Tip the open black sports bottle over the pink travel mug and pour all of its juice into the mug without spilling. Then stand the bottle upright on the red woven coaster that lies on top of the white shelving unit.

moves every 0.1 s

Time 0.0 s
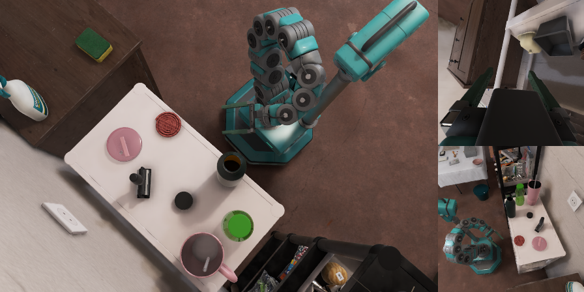C578 R506807344411545504502512401080e562753397

R499500500
R499497499497500500500
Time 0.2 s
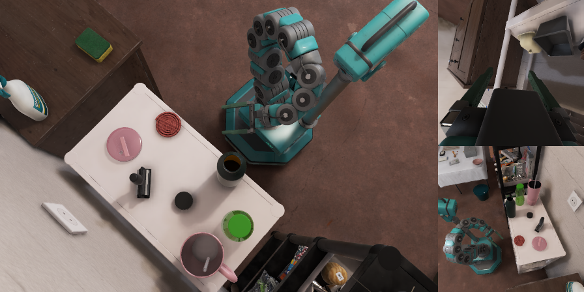C578 R506807344411545503502511401080e562753397

R498492498493501499500
R497483495488500498500
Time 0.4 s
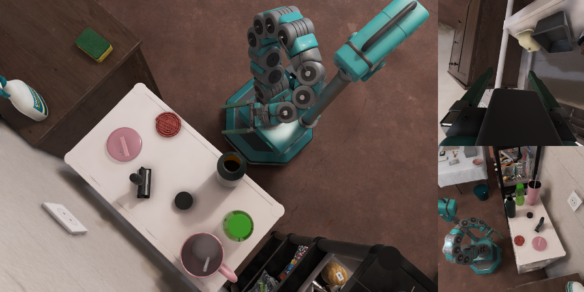C578 R505805343411546501501504400080e562753398

R495474492484499498500e509501523
R495467490483497497500e511500526
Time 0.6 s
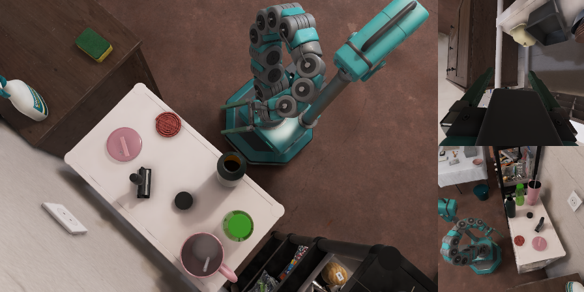C578 R504798341412547494502491400080e563753403

R497461488483495496500
R498460487483494495500
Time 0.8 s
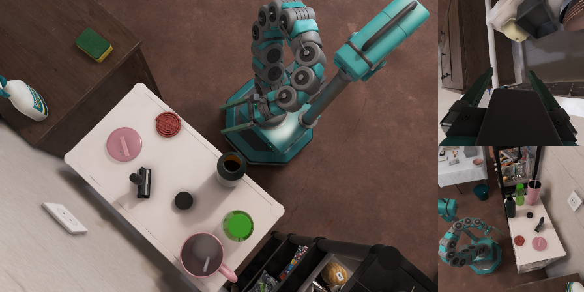C578 R504789338415549484506478403080e563752408

R499460487483494495500
R501460486484495494500
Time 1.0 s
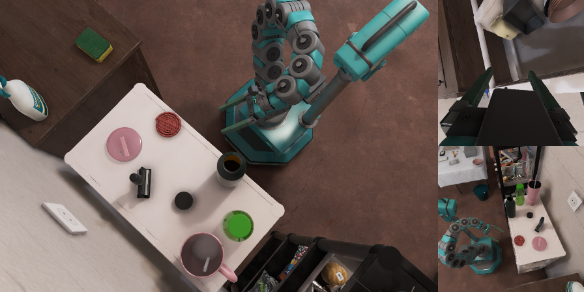C578 R504780336418551474508466406080e560750413

R503460485484495493500
R504462484484495493500
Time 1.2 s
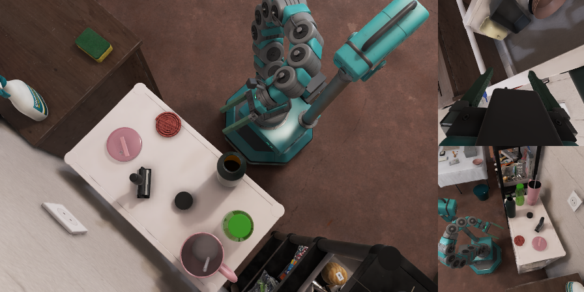C578 R505771332422552465509454412080e557748415

R506462484484495493500
R508463483485495492500
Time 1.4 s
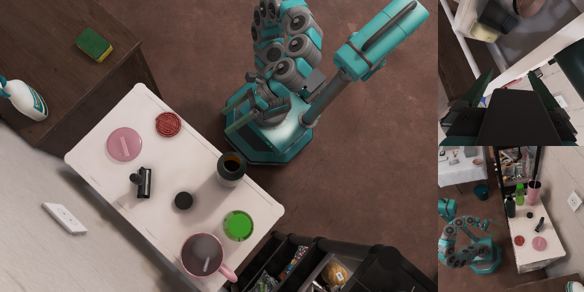C578 R507763329427552456509443418080e554746416

R510463482485495492500e487492500
R512464480485494491500e488492498
